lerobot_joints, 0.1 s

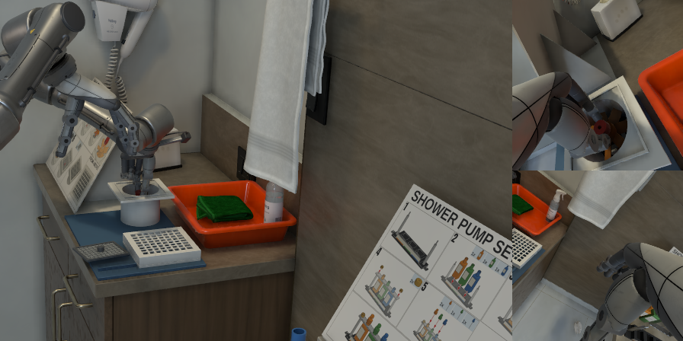R joints 59 76 -23 114 -105 94 -135, 553 -295 361, 0 0 -100, 100 0 0, 104, tips 9 -10 133, 25 112 135, 7 113 135, -11 113 131. L joints 82 25 -90 59 76 -104 150, 755 192 87, 0 0 -100, 17 -99 0, 11, tips 15 -32 134, 17 -70 136, 7 -47 80, -11 -44 71. Torso joints 714. Base. Camera 292 -1726 818, 35 88 -32, 93 -35 6
{"right_j1.pos": 59.4, "right_j2.pos": 76.1, "right_j3.pos": -23.4, "right_j4.pos": 113.8, "right_j5.pos": -105.0, "right_j6.pos": 94.3, "right_j7.pos": -134.8, "right_grip.pos": 100, "right_thumb_x.pos": 8.8, "right_thumb_y.pos": -9.9, "right_thumb_z.pos": 133.1, "right_index_x.pos": 24.9, "right_index_y.pos": 112.2, "right_index_z.pos": 134.9, "right_middle_x.pos": 6.5, "right_middle_y.pos": 112.7, "right_middle_z.pos": 135.3, "right_ring_x.pos": -11.4, "right_ring_y.pos": 113.1, "right_ring_z.pos": 131.3, "left_j1.pos": 82.2, "left_j2.pos": 24.7, "left_j3.pos": -90.2, "left_j4.pos": 58.6, "left_j5.pos": 76.4, "left_j6.pos": -103.6, "left_j7.pos": 149.6, "left_grip.pos": 10, "left_thumb_x.pos": 15.4, "left_thumb_y.pos": -31.5, "left_thumb_z.pos": 134.2, "left_index_x.pos": 16.5, "left_index_y.pos": -69.9, "left_index_z.pos": 135.6, "left_middle_x.pos": 7.1, "left_middle_y.pos": -46.9, "left_middle_z.pos": 80.3, "left_ring_x.pos": -11.0, "left_ring_y.pos": -43.8, "left_ring_z.pos": 70.9, "t1.pos": 714.2, "forward.pos": 0.0, "left.pos": 0.0, "turn_left.pos": 0.0}

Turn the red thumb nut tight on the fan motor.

{"right_j1.pos": 59.2, "right_j2.pos": 76.1, "right_j3.pos": -23.4, "right_j4.pos": 114.0, "right_j5.pos": -105.1, "right_j6.pos": 94.1, "right_j7.pos": -134.7, "right_grip.pos": 100, "right_thumb_x.pos": 8.8, "right_thumb_y.pos": -9.9, "right_thumb_z.pos": 133.1, "right_index_x.pos": 24.9, "right_index_y.pos": 112.2, "right_index_z.pos": 134.9, "right_middle_x.pos": 6.5, "right_middle_y.pos": 112.7, "right_middle_z.pos": 135.4, "right_ring_x.pos": -11.4, "right_ring_y.pos": 113.0, "right_ring_z.pos": 131.4, "left_j1.pos": 82.6, "left_j2.pos": 31.9, "left_j3.pos": -94.2, "left_j4.pos": 74.3, "left_j5.pos": 68.6, "left_j6.pos": -95.2, "left_j7.pos": 139.4, "left_grip.pos": 0, "left_thumb_x.pos": 16.4, "left_thumb_y.pos": -45.5, "left_thumb_z.pos": 130.2, "left_index_x.pos": 18.5, "left_index_y.pos": -54.9, "left_index_z.pos": 130.6, "left_middle_x.pos": 7.1, "left_middle_y.pos": -46.8, "left_middle_z.pos": 77.2, "left_ring_x.pos": -11.0, "left_ring_y.pos": -43.7, "left_ring_z.pos": 67.9, "t1.pos": 715.8, "forward.pos": 0.0, "left.pos": 0.0, "turn_left.pos": 0.0}
